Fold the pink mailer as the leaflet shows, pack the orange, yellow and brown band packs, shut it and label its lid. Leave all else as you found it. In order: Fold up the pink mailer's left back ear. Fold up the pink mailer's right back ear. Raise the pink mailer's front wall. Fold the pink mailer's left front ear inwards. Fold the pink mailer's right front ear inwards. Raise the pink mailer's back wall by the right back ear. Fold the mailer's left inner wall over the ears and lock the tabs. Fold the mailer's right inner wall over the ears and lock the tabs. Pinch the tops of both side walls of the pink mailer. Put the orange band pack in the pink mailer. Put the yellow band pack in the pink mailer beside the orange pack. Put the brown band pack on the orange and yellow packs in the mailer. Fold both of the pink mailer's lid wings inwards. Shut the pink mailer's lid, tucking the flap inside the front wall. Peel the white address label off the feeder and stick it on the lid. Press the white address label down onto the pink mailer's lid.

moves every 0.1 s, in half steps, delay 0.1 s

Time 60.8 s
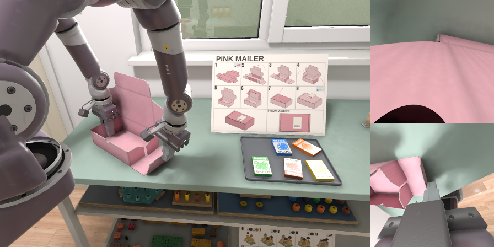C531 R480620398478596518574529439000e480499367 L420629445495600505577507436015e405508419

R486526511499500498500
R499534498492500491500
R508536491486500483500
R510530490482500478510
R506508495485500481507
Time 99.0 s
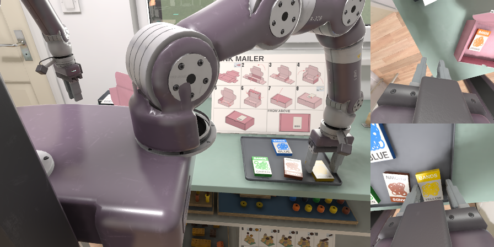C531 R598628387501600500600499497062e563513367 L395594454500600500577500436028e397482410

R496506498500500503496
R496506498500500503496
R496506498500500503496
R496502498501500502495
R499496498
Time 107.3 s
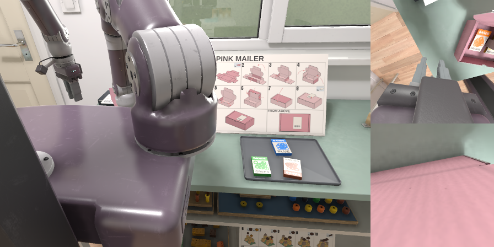C531 R449629425500600500578500437054e462508399 L395594454500600500577500436028e397482409

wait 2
R502496499
R500486497
R501468494
R500440490
R500418487500500500503
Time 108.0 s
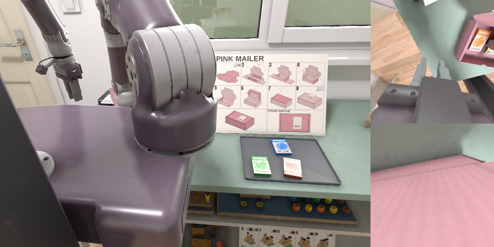C531 R449626425500600500577500437059e462505398 L395594454500600500577500436028e397482409

R502422483
R506438479
R515458467500498500500
R526474453500494500504
R540484439498494501500
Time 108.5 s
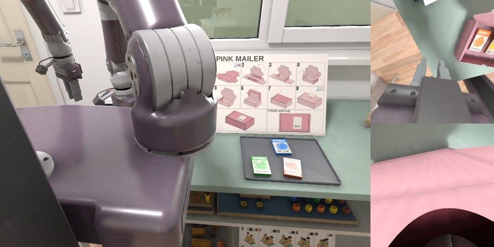C531 R450609420500600501578500437062e465489392 L395594454500600500577500436028e397482410

R551488430498494501500
R560490428499494498500
R564494430499494498500
R563496438500494500500
R565498447500494500503
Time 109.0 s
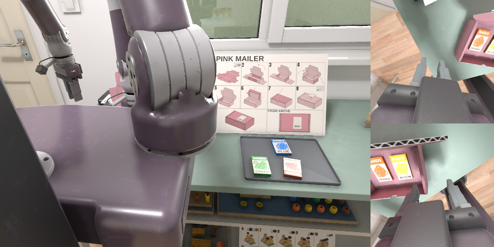C531 R464606403500600500581500442066e471481387 L395594454500600500577500436028e397482410

R569498454499494498500
R570500459497492500500e550496516 Le500500500
R575500462500492500500e559498519
R580500468500492500500e567500512
R584500473500492500500e579502505
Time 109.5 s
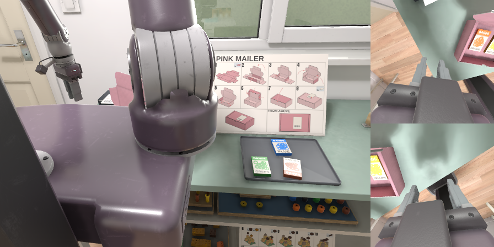C531 R483606391499600500585501448069e484479389 L395594454500600500577500436028e397482410

R588500475499492498500e588504500
R592502479500494497500e593504496
R597502485502494499500
R600504490500492500500
R603504493499492498500
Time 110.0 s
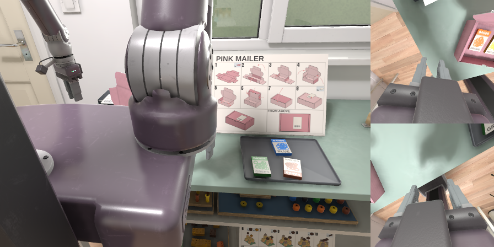C531 R507606385499600500589501454069e509479388 L395594454500600500577500436028e397482410

R607506498500492497500
R611506503500492497500
R613506506500492497500
R611506510502494499500
R611508512502494499500e554520468 Le500500500
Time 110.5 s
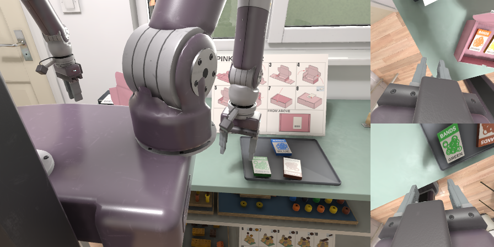C531 R536608384500600500592500461069e533481379 L395594454500600500577500436028e397482410

R614508516502494499500
R614508516500494500500
R614508516499494498500
R613510518500494497500
R606510519500494497500
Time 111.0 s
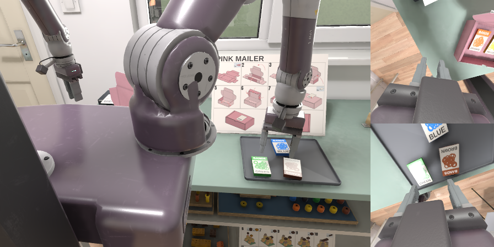C531 R565611388499600500594501466069e547488372 L395594454500600500577500436028e397482410

R567504512
hold
hold
hold
R500498500
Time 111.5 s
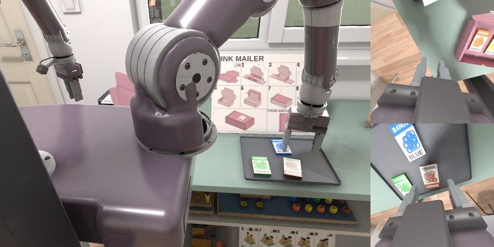C531 R580612391500600500595500469069e552493371 L395594454500600500577500436028e397482410

hold
R499508498
R496524498
R494534499
R494534499
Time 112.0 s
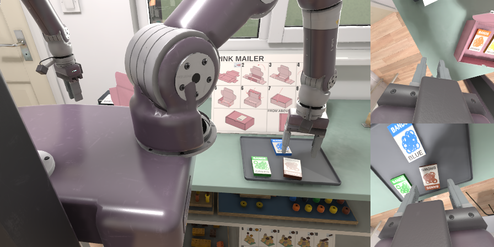C531 R579615391500600500595500469069e553496371 L395594454500600500577500436028e397482410

R496532498
R497528497
R497528497
R497528500
R497526500
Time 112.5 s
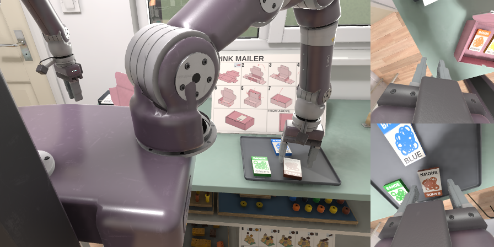C531 R579624391500600500595500469069e555503373 L395594454500600500577500436028e397482410

R499520498
R499514498
hold
hold
R499496498500502500496
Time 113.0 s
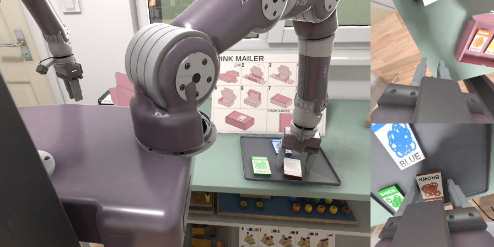C531 R579629391500600500595500469069e556508374 L395594454500600500577500436028e397482410

R499498498
R499498498500500500496
R499498498
R499498498502500499496
hold
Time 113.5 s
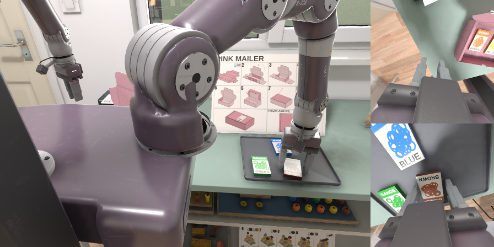C531 R579629391500600500595500468061e556508374 L395594454500600500577500436028e397482410

R499498498500500500496
hold
R499498498500500500497
hold
R499498498500500500496
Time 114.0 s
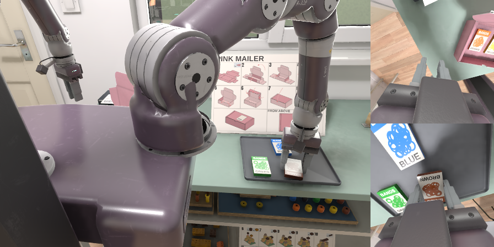C531 R579629391500600500595500468050e556508374 L395594454500600500577500436028e397482410

hold
R499498498500500500496
hold
R499490498500500500506
R499480498
R499466498
R497450500
R497434500
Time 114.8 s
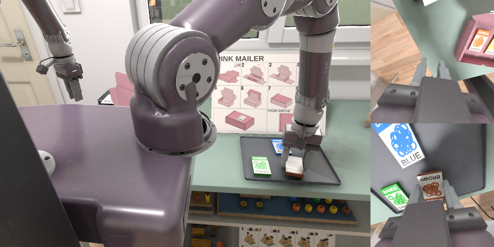C531 R579626391500600500595500468049e555505373 L395594454500600500577500436028e397482410

R499422498
R497434497
R499466498
R499490498
hold
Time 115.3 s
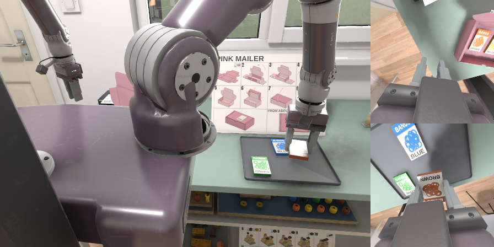C531 R578610391500600500595500468049e551492370 L395594454500600500577500436028e397482410

hold
hold
hold
R497498500
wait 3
R451494488500502500500
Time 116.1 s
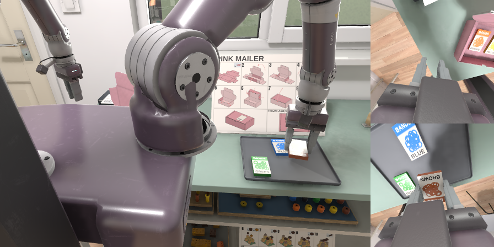C531 R578611391500600500595500468049e551492370 L395594454500600500577500436028e397482410

R405490479500504500500
R386488477500506500500
R384488478500506500500
R384490481501506502500
R386492484500506503500
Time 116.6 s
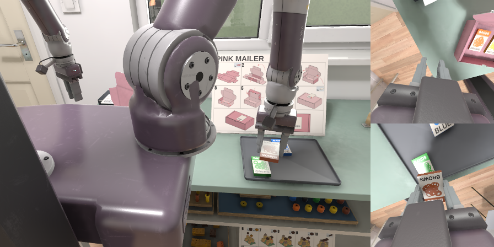C531 R554608386501600500593499464049e542484373 L395594454500600500577500436028e397482410

R386492487498508501500e448482537 Le500504500
R386492490500508500500e440486544
R387492492498506501500e429492540
R388492496500506503500e417494537
R388496499501508502500
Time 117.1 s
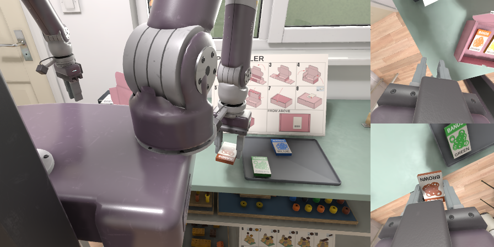C531 R524607384501600499591499458049e526480382 L395594454500600500577500436028e397482410

R393496505501508502500
R398496508500506503500
R402496513500506503500
R406498518501508502500
R410498522501508502500
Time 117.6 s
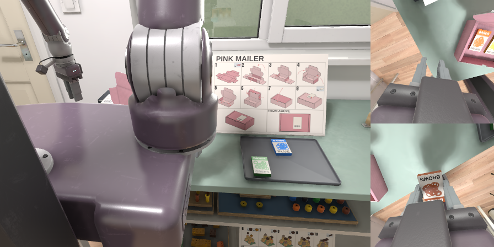C531 R496606387501600500588499452049e499479389 L395594454500600500577500436028e397482410

R415498528501508502500
R419498533501508502500
R422500538500506503500
R426500542498506501500
R431498549500508500500
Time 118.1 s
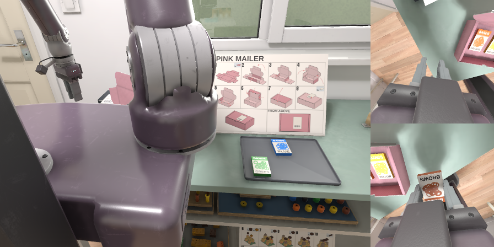C531 R473606395500600500584500446049e477479388 L395594454500600500577500436028e397482410

R433500554501508502500
R431502564501506502500
R429504571501504502500
R431504577501506502500
R436506576501506502500
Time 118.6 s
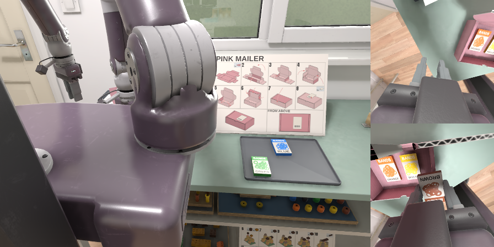C531 R454607412500600499581500441049e466483390 L395594454500600500577500436028e397482410

R445510568503506500500
R456512560503506500500
R471516544
R484524528501504502500
R494540518
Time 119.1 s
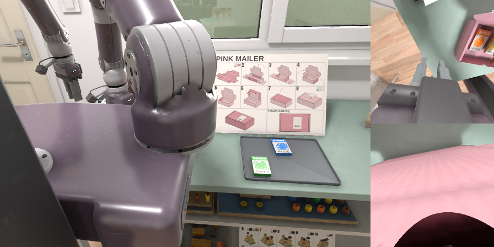C531 R442611427500600500578500437049e461493394 L395594454500600500577500436028e397481410

R499554511
R501554507
R500546503
R502532499
R502522499500500500507
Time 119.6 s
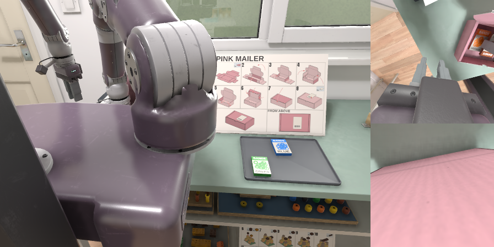C531 R441624430500600500577500436049e459506398 L395594454500600500577500436028e397481410

R502512499
R502506499500500500510
hold
hold
hold
R502492496
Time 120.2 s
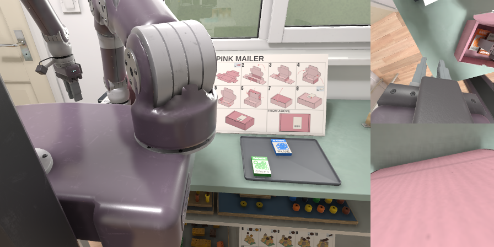C531 R441626430500600499577500436059e459509399 L395594454500600500577500436028e397481410

R502472493
R502450490
R501432486
R500426482500500500496
R501432479
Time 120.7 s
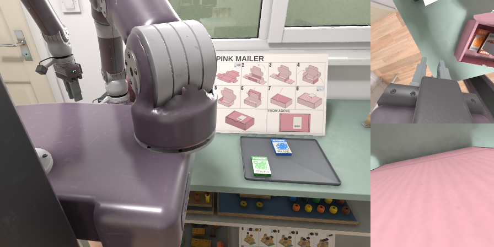C531 R441617429500600500577500436059e459500396 L395594454500600500577500436028e397481410

R498444476500500500496
R496456470
R496464467500500500496
R498478478
R500490490
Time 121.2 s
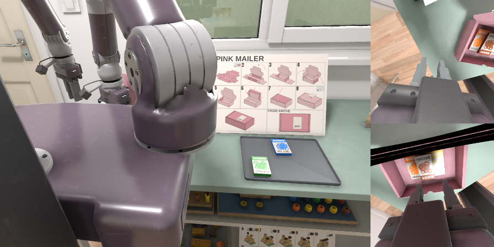C531 R440603422500600501577501437047e460487390 L395594454500600500577500436028e397482410

hold
hold
hold
hold
hold
R504498499
